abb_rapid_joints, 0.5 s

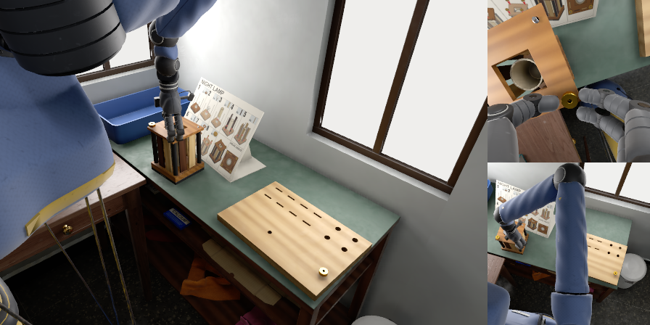R joints 104 -3 -132 105 -45 3 -43, 609 128 965, 0 0 -100, -55 -83 0, 26, tips 0 -25 159, 15 24 160, -15 23 160. Torso joints 910. Camera -178 -670 1611, 70 44 -56, 56 -83 5
MoveAbsJ [103.5,-2.7,-132.4,105.3,-45.3,2.7,-42.6], vmax, fine, tool0;
g_MoveTo 26.1;
Set_thumb [0.0,-25.4,158.6];
Set_index [15.2,23.5,160.1];
Set_middle [-15.2,23.0,159.9];
Set_torso [910.4];

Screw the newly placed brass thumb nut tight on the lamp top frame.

MoveAbsJ [109.4,-8.4,-140.6,106.2,-33.9,5.7,-96.8], vmax, fine, tool0;
Set_thumb [0.0,-25.1,158.5];
Set_index [15.2,23.6,160.0];
Set_middle [-15.2,23.1,159.8];
Set_torso [909.3];
